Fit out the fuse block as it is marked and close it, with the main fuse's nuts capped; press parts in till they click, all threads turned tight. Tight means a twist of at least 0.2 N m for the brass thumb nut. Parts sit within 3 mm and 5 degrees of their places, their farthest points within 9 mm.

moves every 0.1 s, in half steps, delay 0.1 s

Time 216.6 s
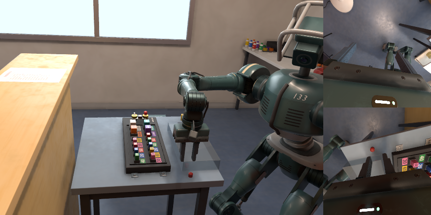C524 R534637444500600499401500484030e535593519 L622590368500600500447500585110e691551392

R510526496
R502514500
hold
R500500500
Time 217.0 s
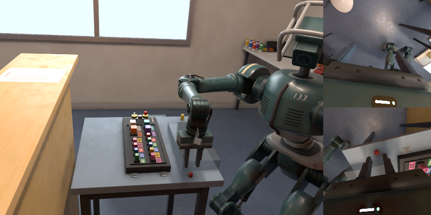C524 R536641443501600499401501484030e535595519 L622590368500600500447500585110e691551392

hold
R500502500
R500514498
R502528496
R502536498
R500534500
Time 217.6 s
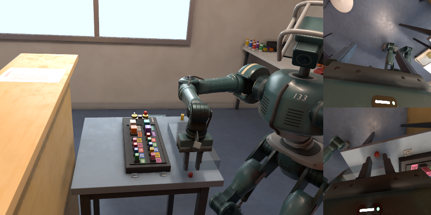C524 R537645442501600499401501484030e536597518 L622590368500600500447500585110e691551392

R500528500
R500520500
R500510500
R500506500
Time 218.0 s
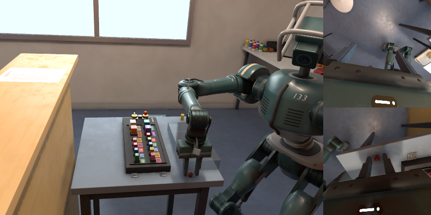C524 R537650442501600499401501484030e536600519 L622590368500600500447500585110e691551392

hold
R500500500500500500469
hold
hold
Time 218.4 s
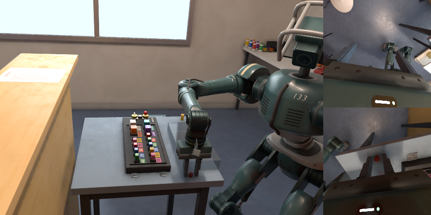C524 R537651442501600499401501484023e536600519 L622590368500600500447500585110e691551392

hold
hold
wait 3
R500482500
R498460502
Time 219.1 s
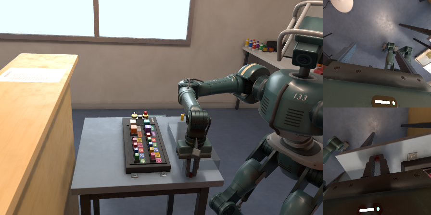C524 R537651442501600499401501484015e536600519 L622590368500600500447500585110e691551392

R492436512
R483424526
R471424547502502500500
R458436565
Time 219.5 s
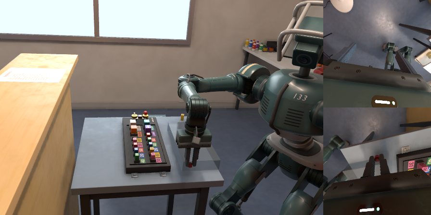C524 R535639445501600499401501484015e535594521 L622590368500600500447500585110e691551392

R450450577
R448462582
R445474586
R443480588e492484580
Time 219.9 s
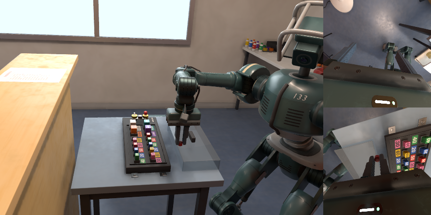C524 R525628460501600499401501485015e531590534 L622590368500600500447500585110e691551392

R443486588e498476580
R443490588e502484580
R443496588e504498572
R441496588
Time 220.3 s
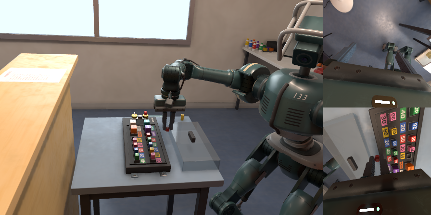C524 R513624479500600499401500485015e530586551 L622590368500600500447500585110e691551392

R441498590
R441498590
R443500588
R443500590
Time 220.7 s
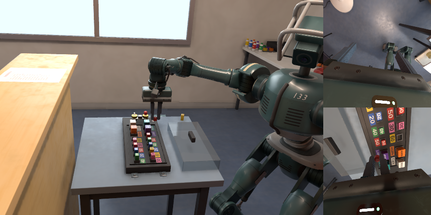C524 R503624495501600499401500485015e532587564 L622590368500600500447500585110e691550392

R443502590
R443502588
R441508586
R446514582
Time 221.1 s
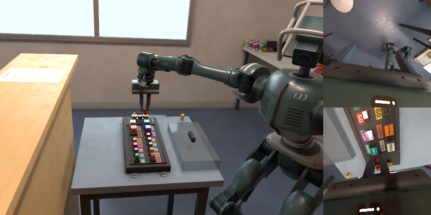C524 R489624517501600499401500485015e535588574 L622590368500600500447500585110e691550392

R456526567
R469536549
R485534526502500500500
R496526508
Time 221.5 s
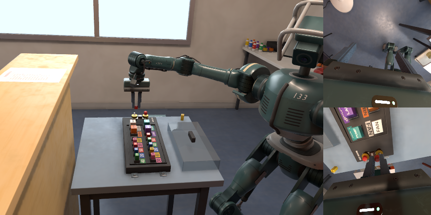C524 R479629531501600499401500485015e536590578 L622590368500600500447500585110e691550392

R500514500500500500500
hold
hold
hold
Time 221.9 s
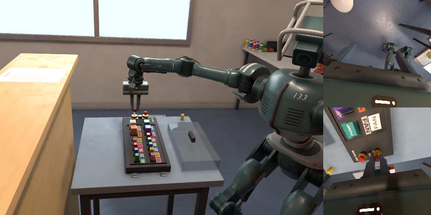C524 R479632532501600500401500485015e537592579 L622590368500600500447500585110e691550392

R500502498
R500504498
R498508498
R498510500
R500512500
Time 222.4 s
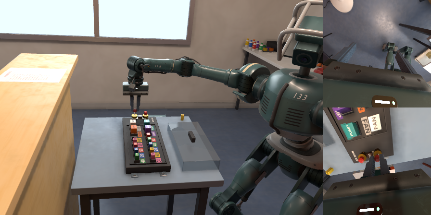C524 R479633532501600499401500485015e536592579 L622590368500600500447500585110e691550392

R502512500
R500510500
hold
hold
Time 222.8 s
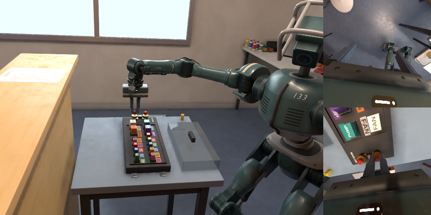C524 R479635532500600499401500485015e536593579 L621590368500600500447500585110e691550392

hold
R502510500
R502520500
R500528500
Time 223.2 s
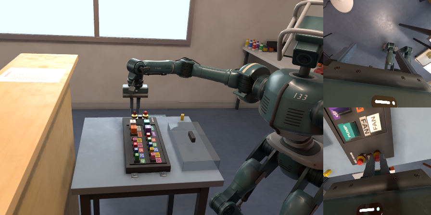C524 R479636532500600499401500485015e537593579 L622590368500600500447500585110e691550392

R500532500500498498500
hold
R502532502
hold
hold
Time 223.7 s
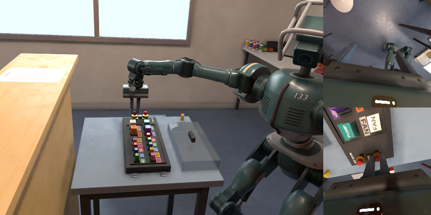C524 R478636532499600499401499485015e537593579 L622590368500600500447500585110e691550392

R502516502
R502502502502500496510
R502498500500500498509
hold
R500498500500500500500
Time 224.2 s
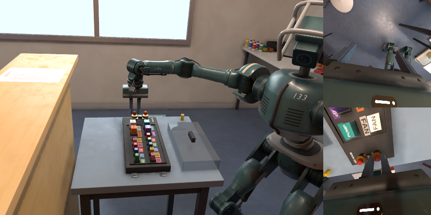C524 R479636532500600499401500485024e537593579 L621590368500600500447500585110e691551392

R500496500
R500482500
R504464502500502500505e500480500
R526456511500508500500
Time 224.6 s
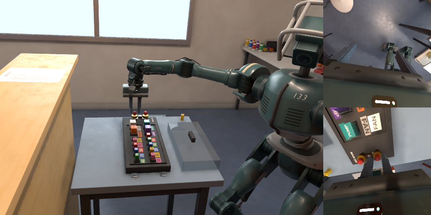C524 R479635532500600499401500485024e537593579 L621590368500600500447500585110e691550392

R553458522500512500500
R575472530500514500500
R589484533500514500500
R595496535500514498500
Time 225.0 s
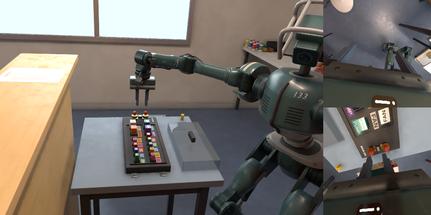C524 R486627535500600499400500491029e541590587 L622590368500600500447500585110e692550392

R595500537500514498500
R595504537500514498500
R595508537500514498500
R595512535500514498500
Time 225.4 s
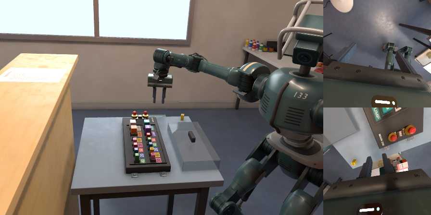C524 R508626543500600499400500502029e552592602 L622590368500600500447500585110e692550392

R593518533500514498500e564516552
R591530533500514498500e568516552
R583542530500514498500e571516548
R561548522498514500500e559508536
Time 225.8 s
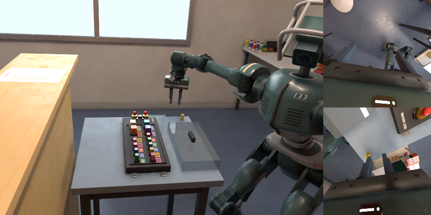C524 R527630550500600499401500512029e565595613 L622590368500600500447500585110e691551392

R538552513498514500500e543506523
R518542507500510498500e520502511
R508528502500506498500e508500506
R500512500e502500502
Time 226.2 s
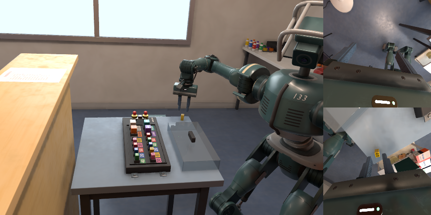C524 R536639553500600499402500521029e575596618 L622590368500600500447500585110e691551392

Re500500500
R500502500
hold
R500502500
R500516500500498500500
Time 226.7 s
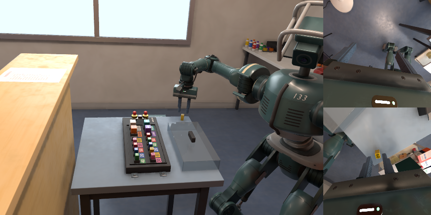C524 R536641554500600499403500522029e575596618 L622590368500600500447500585110e691551392

R498530500502496500500
R500532500
R500524500
hold
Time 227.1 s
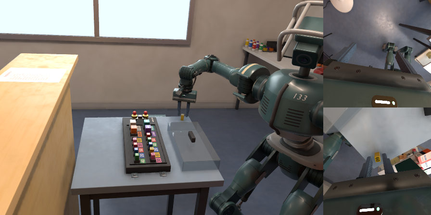C524 R536646554500600500402500521029e575596618 L621590368500600500447500585110e691551392

R500504500
R500502500
R500502500500500500471
hold
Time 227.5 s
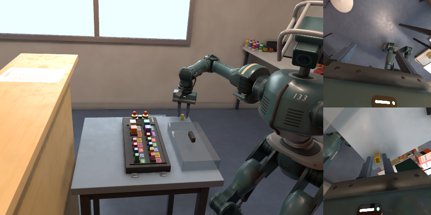C524 R536648554500600500402500521029e576596618 L622590368500600500447500585110e691551392

hold
hold
hold
hold
